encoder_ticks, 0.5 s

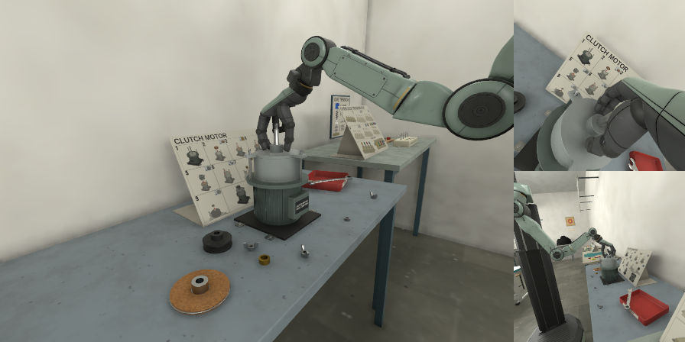R joints -75 24 97 -2 -84 2, 235 617 238, 1 0 -100, 31 95 0, 55, tips 19 20 149, 31 94 150, 8 93 150, -14 49 80. Torso joints 705. Base. Camera -434 366 337, 88 42 -24, 42 -91 -4
1197,2320,3156,2028,1091,2071,55,19,20,149,31,94,150,8,93,150,-14,49,80,705,0,0,2048

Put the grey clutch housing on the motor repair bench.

1198,2320,3155,2028,1092,2072,41,19,27,149,31,86,150,8,86,150,-14,48,80,705,0,0,2048
